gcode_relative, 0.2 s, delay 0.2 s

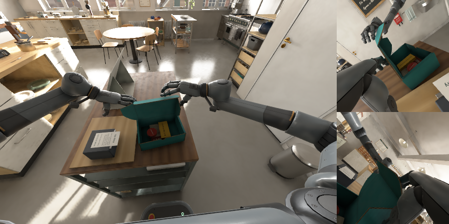R 549 -63 1062, 27 62 -73, 9 74 66, 96, tips 17 -10 123, 29 102 125, 6 103 125, -18 103 121. L 547 198 992, 1 -17 -99, -6 98 -17, 96, tips 17 37 106, 32 -130 106, 6 -131 107, -20 -130 104. Base. Camera 130 -7 1413, 69 -6 -72, -9 -100 0

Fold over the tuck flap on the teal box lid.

T1 G91 G1 X-4.0 Y0.8 Z9.3 A0.4 B3.3 C3.3 S95.4
T2 G91 G1 X-3.0 Y15.7 Z1.9 A1.8 B0.4 C4.6 S96.0
